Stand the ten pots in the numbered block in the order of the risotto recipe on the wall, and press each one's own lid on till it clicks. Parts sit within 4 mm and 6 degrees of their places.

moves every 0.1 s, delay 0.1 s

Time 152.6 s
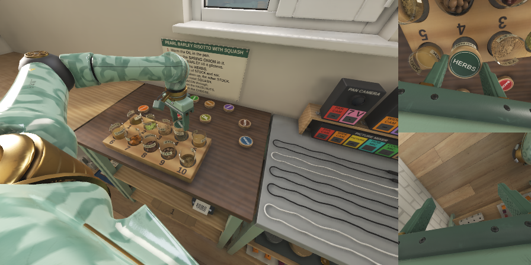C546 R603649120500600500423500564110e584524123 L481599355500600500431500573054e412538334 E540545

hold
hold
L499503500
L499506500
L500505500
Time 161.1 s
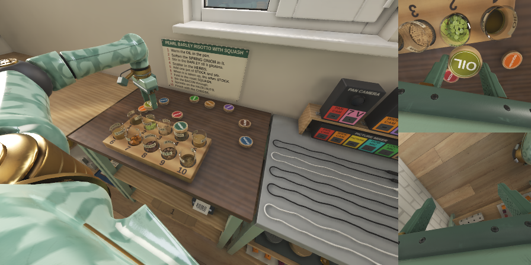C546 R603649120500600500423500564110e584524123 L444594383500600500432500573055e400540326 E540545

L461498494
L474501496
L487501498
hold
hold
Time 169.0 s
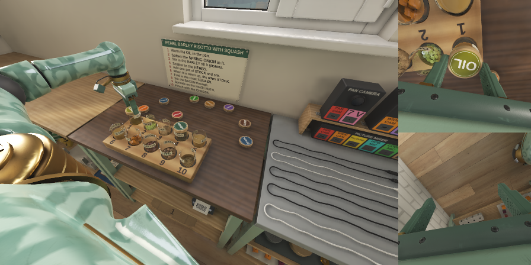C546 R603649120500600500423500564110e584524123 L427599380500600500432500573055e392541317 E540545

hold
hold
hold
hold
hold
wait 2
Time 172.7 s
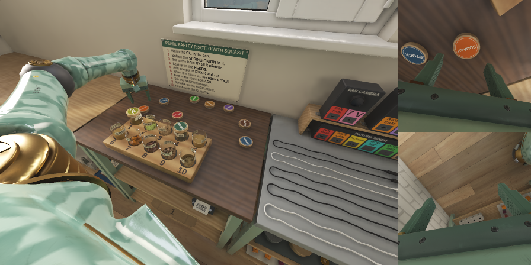C546 R603650120500600500423500564110e585525124 L425609413496598520403500477072e410542333 E540545

hold
hold
hold
hold
hold
hold
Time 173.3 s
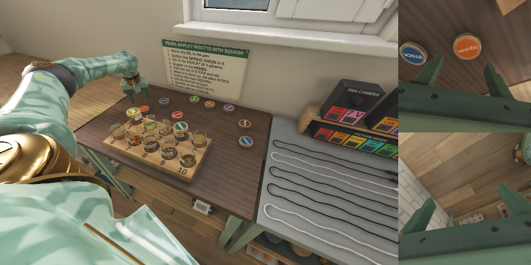C546 R603650120500600500423500564110e585525124 L425610414496598521403501477072e410542333 E540545

hold
hold
hold
hold
hold
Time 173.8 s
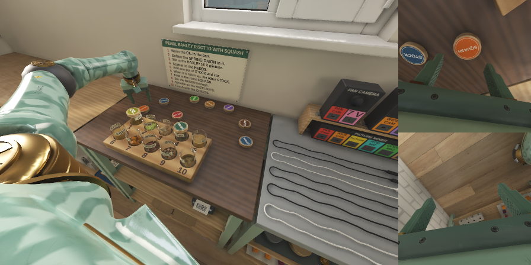C546 R603650120500600500423500564110e585525124 L425610414496598521403501477072e410542333 E540545

hold
hold
hold
hold
hold
hold
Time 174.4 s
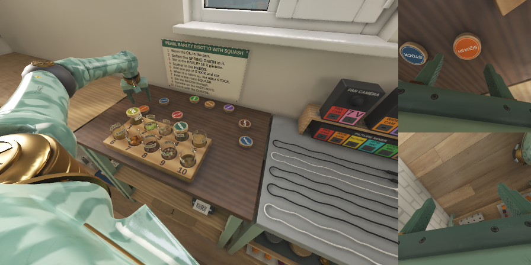C546 R603650120500600500423500564110e585525124 L425610414496598521403501477072e410542333 E540545

hold
hold
hold
hold
hold
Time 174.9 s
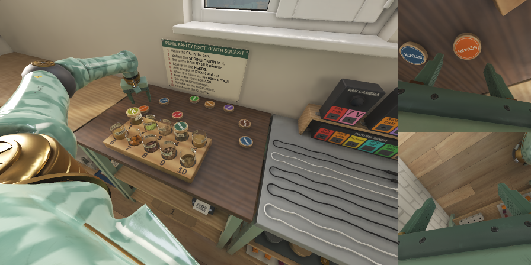C546 R603650120500600500423500564110e585525124 L425610414496598521403501477072e410542333 E540545

hold
hold
hold
L499506499499500500500
L499512498499500501500
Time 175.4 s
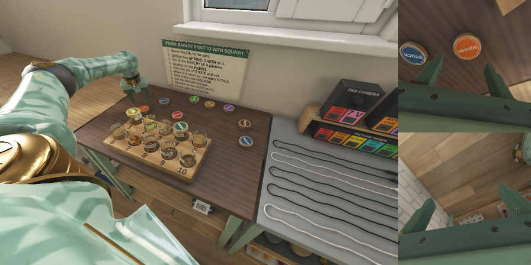C546 R603650120500600500423500564110e585525124 L425610414496598521403501477072e410542333 E540545

L499518498
L500521499
L500519500
L500514500
L499508499
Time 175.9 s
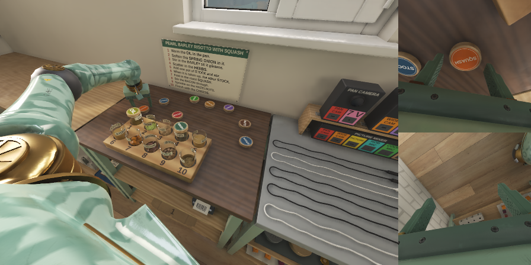C546 R603650120500600500423500564110e585525124 L425619413495598520403500477072e413545334 E540545

L500504499
hold
hold
L500499500500501500468
hold
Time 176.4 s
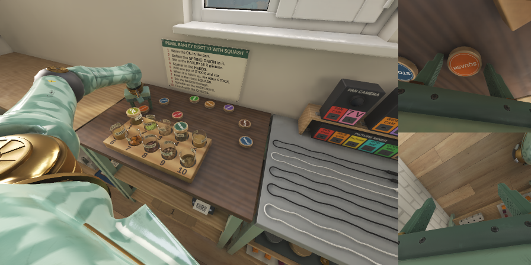C546 R603650120500600500423500564110e585525124 L425622413495598520403500477072e413546334 E540545

hold
hold
L500500500
hold
hold
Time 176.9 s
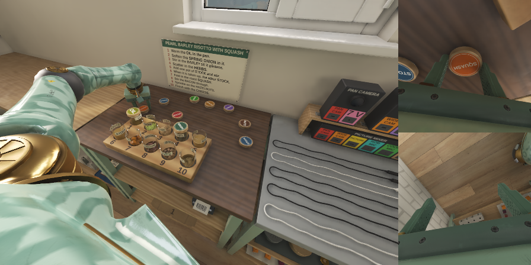C546 R603650120500600500423500564110e585525124 L425622413495598520403500478054e413546334 E540545

hold
hold
hold
hold
L500490499
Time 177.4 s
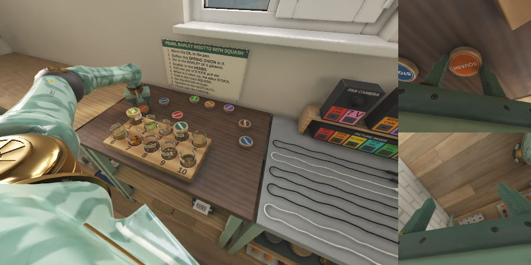C546 R603650120500600500423500564110e585525124 L425622413495598520403500478054e413546334 E540545

L500479498
L500467493500499499500
L502459488
L503457480
L504460472
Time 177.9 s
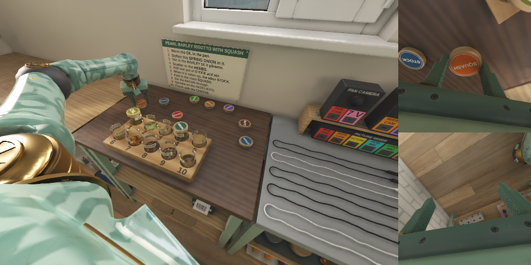C546 R603650120500600500423500564110e585525124 L425609411496598521403500477054e407542331 E540545

L505467464
L507474458
L508481454
L508488452e477506474
Re498501499 L508492450e480509474
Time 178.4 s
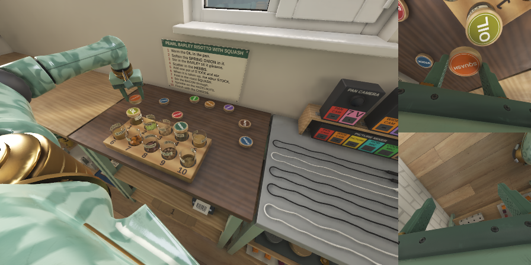C546 R603650120500600500423500564110e585525124 L428593394495597522403500477054e392541318 E540545

L509495449e482509474
L509498449
L508500449
L508502452
L508505456498500500500e490504480
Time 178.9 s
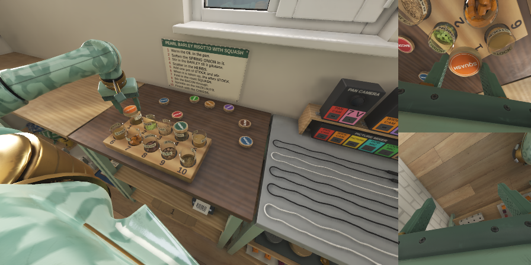C546 R603649120500600500423500564110e584525123 L432589365495597522403500477054e382544304 E540545

L506509467
L503511480
L501508491
hold
L500500499
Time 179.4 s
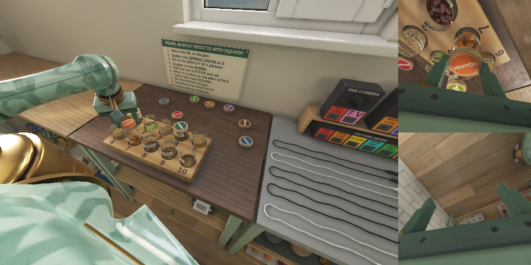C546 R603649120500600500423500564110e584525123 L435593350495598521403500477054e379545296 E540545

hold
hold
hold
hold
hold
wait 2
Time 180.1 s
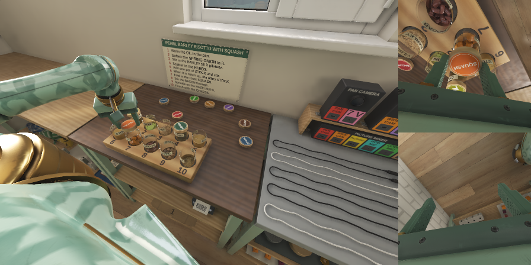C546 R603649120500600500423500564110e584525123 L435593350495598520403500477054e379545296 E540545

hold
hold
hold
hold
hold
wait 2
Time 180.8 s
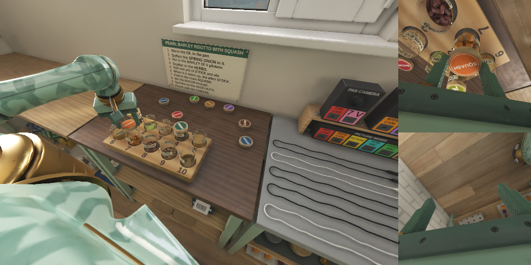C546 R603649120500600500423500564110e584525123 L435593350495598520403500477054e379545296 E540545

hold
hold
hold
hold
hold
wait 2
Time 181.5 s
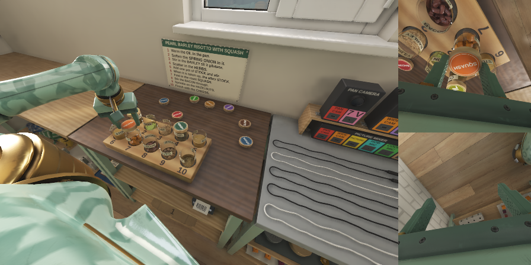C546 R603649120500600500423500564110e584525123 L435593350495598520403500477054e379545296 E540545

hold
hold
hold
hold
hold
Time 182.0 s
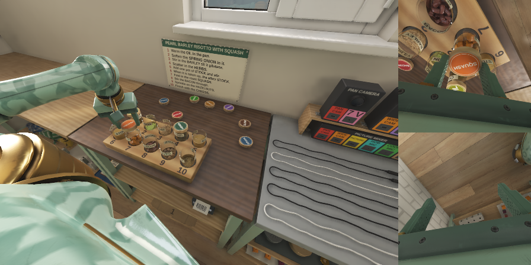C546 R603649120500600500423500564110e584525123 L435593350495598520403500477054e379545296 E540545

hold
hold
hold
hold
hold
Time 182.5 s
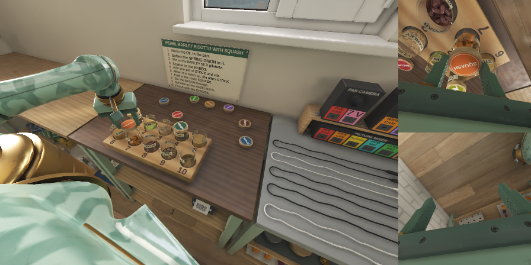C546 R603649120500600500423500564110e584525123 L435593350495598520403500477054e379545296 E540545

hold
hold
hold
hold
hold
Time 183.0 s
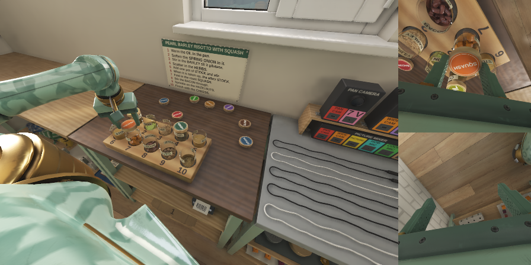C546 R603649120500600500423500564110e584525123 L435593350495598520403500477054e379545296 E540545

hold
hold
hold
hold
hold
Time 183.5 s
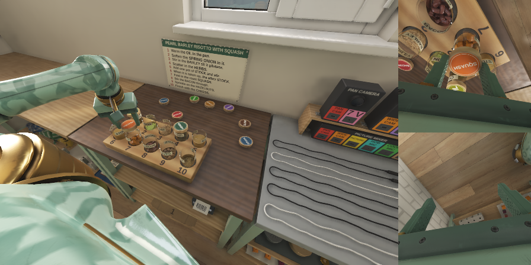C546 R603649120500600500423500564110e584525123 L435593350495598520403500477054e379545296 E540545

hold
hold
hold
hold
hold
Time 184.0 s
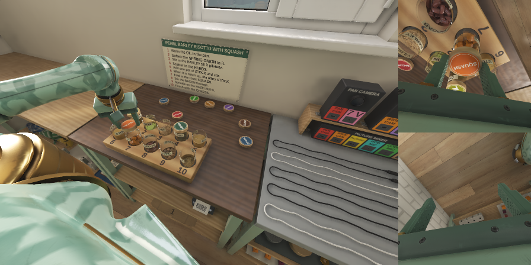C546 R603649120500600500423500564110e584525123 L435593350495598520403500477054e379545296 E540545

hold
hold
hold
hold
hold
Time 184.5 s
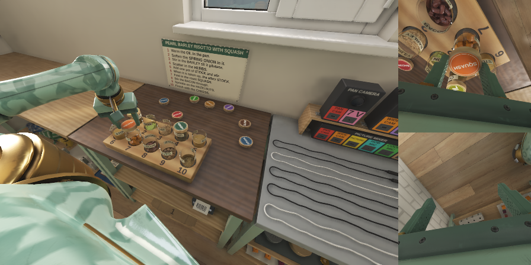C546 R603649120500600500423500564110e584525123 L435593350495598520403500477054e379545296 E540545

hold
hold
hold
L500506500
L499512500
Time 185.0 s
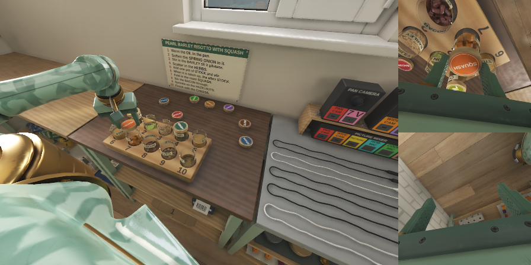C546 R603649120500600500423500564110e584525123 L435593350495598520403500477054e379545296 E540545

L499513501
L499511500500500499500
L500509500
L500507500
L500506500
